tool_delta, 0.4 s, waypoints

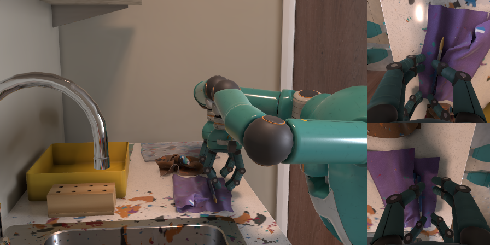R 95 373 1239, 1 100 0, 99 -1 11, 13, tips 0 -15 145, 12 14 147, -12 15 147. L 101 374 1128, -2 100 0, -99 -2 -10, 11, tips 0 15 145, 12 -14 146, -12 -14 147. Base. Camera 412, 0 18 98, 100 1 0

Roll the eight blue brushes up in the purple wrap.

R500503512500500500489t500507497i500493498m500494498 L500496512500500500490t500493498i500505499m500505499 B500500500
